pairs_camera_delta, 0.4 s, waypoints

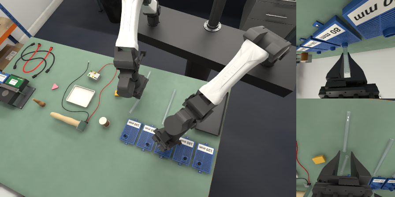R -32 -64 788, 10 42 90, 92 30 -24, 33. L 50 194 659, -57 71 42, 59 71 -39, 13. Camera 731, -10 -42 -90

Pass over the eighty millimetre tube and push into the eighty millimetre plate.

R: position x=+0 y=+0 z=+0 rotation rx=+0.0 ry=+0.0 rz=-0.1 | L: position x=+1 y=+2 z=+4 grip=-5
